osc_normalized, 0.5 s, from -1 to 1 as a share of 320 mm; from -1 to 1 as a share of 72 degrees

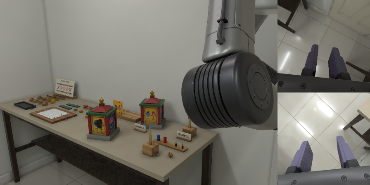R 101 24 318, 36 47 -81, 80 -60 0, 50. L -68 49 317, 18 -56 -81, -95 -30 0, 24. Base. Camera -168 806 610, 63 -73 -24, -76 -65 -3

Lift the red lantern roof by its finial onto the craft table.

[0.000, 0.000, 0.000, 0.000, 0.000, 0.000, -0.06, 0.000, 0.000, 0.000, 0.000, 0.000, 0.000, 0.49, 0.059, -0.002, -0.054]
